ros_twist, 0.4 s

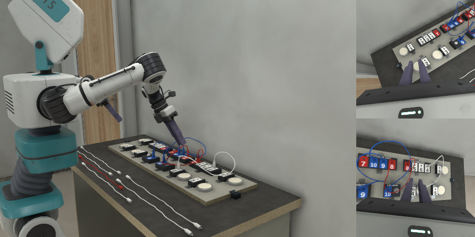R 557 -170 152, 39 -26 -88, -11 -97 23, 19. L 501 338 179, 53 -23 -82, -40 -92 0, 19. Base. Camera -234 -1322 554, 55 81 -21, 82 -56 -3

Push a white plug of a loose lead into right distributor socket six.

right_twist: {linear: {x: -0.093, y: -0.149, z: 0.005}, angular: {x: -0.31, y: 0.49, z: 0.45}}
right_gripper: {position: 0.019}
left_twist: {linear: {x: 0.000, y: 0.000, z: 0.000}, angular: {x: 0.00, y: 0.00, z: 0.00}}
left_gripper: {position: 0.019}
cmd_vel: {linear: {x: 0.000, y: 0.000}, angular: {z: 0.000}}
